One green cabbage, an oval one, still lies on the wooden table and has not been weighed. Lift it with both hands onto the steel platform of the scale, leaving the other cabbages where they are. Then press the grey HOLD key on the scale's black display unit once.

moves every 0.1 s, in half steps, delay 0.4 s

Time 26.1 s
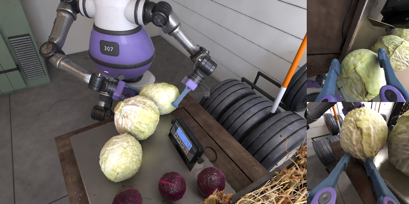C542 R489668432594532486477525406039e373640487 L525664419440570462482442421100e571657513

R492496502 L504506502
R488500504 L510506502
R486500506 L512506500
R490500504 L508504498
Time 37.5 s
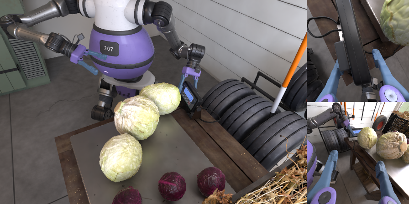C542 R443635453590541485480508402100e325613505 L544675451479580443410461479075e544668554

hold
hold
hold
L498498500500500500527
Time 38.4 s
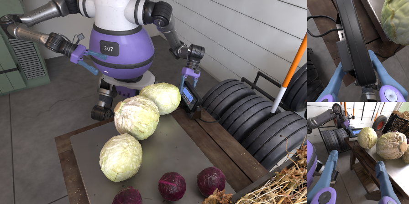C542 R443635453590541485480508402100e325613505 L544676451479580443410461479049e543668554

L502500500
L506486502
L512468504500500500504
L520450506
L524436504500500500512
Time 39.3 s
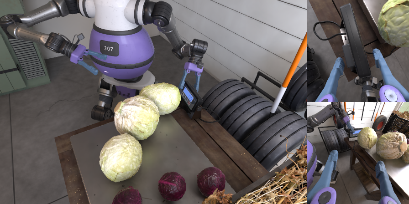C542 R443635453590541485480508402100e325613505 L547668452479580443410461479086e548667552

L490452452492498500500
L492462464494498500500
L494478480
hold
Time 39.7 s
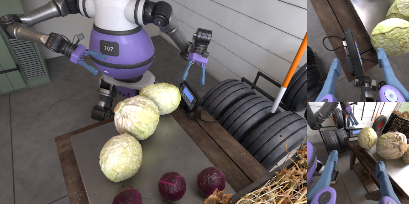C542 R443635453590541485480508402100e325613505 L548653447479577440410461480096e560664539

L500500498498500500500
hold
hold
hold
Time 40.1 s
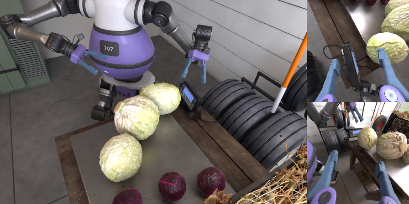C542 R443635453590541485480508402100e325613505 L547645439480575437411460480100e566661529

hold
hold
hold
hold
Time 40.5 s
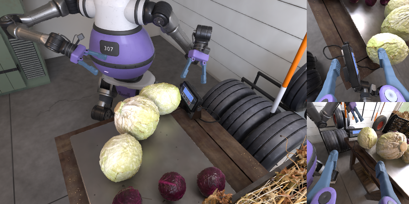C542 R443635453590541485480508402100e325613505 L547645438480574436411460481100e566662529

hold
hold
hold
hold
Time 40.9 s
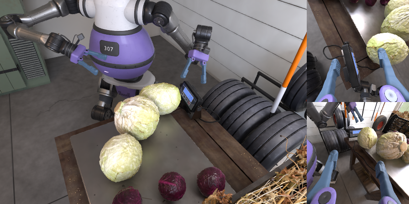C542 R443635453590541485480508402100e325613505 L547645438480574436411460481100e566662529

hold
hold
hold
hold
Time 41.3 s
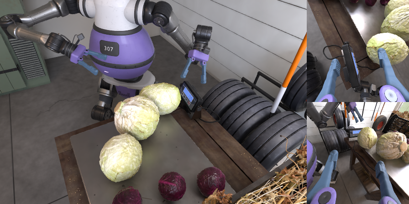C542 R443635453590541485480508402100e325613505 L547645438480574436411460481100e566662529

done
